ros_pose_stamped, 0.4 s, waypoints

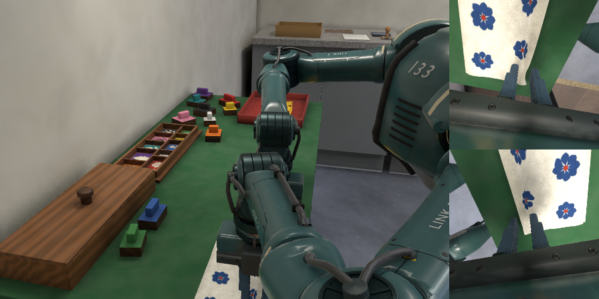R 330 33 25, -1 1 -100, 100 2 -1, 20. L 326 214 27, 0 0 -100, -100 -2 0, 20. Base. Camera 252 713 490, 22 -89 -40, -97 -24 0
right_pose: {position: {x: 0.3303, y: 0.0325, z: 0.0250}, orientation: {x: -0.698, y: -0.716, z: 0.000, w: 0.005}}
right_gripper: {position: 0.0200}
left_pose: {position: {x: 0.3258, y: 0.2137, z: 0.0269}, orientation: {x: 0.714, y: -0.700, z: 0.000, w: 0.002}}
left_gripper: {position: 0.0201}
base: {forward: 0.0000, left: 0.0000, turn_left: 0.000}

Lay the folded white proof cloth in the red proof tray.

right_pose: {position: {x: 0.3310, y: 0.0327, z: 0.0128}, orientation: {x: -0.698, y: -0.716, z: -0.001, w: 0.004}}
left_pose: {position: {x: 0.3256, y: 0.2135, z: 0.0145}, orientation: {x: 0.714, y: -0.700, z: 0.000, w: 0.003}}
base: {forward: 0.0000, left: -0.0002, turn_left: 0.000}
